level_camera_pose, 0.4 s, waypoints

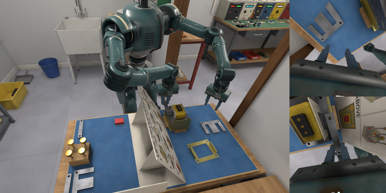R 139 591 625, 0 100 0, -98 0 -19, 19. L 399 589 604, 0 100 0, -75 0 66, 50. Base. Camera 693, 3 66 75, 100 -4 0
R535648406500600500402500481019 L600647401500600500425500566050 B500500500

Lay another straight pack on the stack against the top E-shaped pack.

R536649407499600500402499480009 L600647401500600500426500567050
